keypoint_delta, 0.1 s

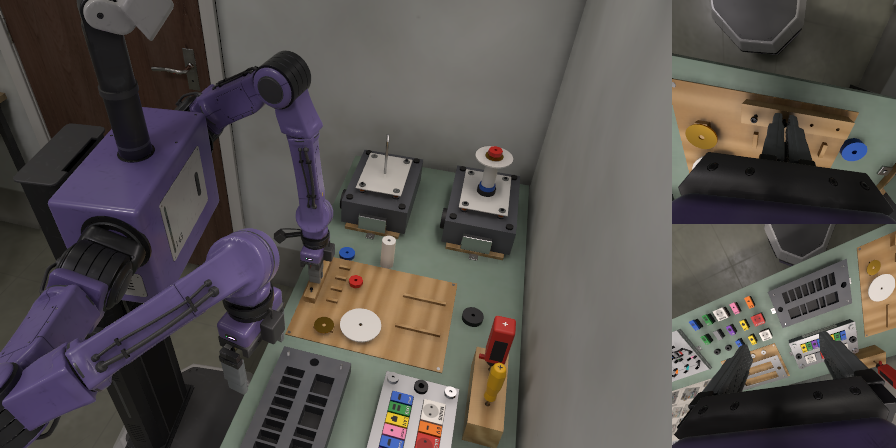R -113 719 501, 0 100 0, 45 0 89, 94. L -41 1054 985, 0 100 0, 28 0 96, 8. Base. Camera 1092, 1 66 75, 100 -1 0

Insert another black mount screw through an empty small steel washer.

R500500500 L500495500498500493502500509 B500500500
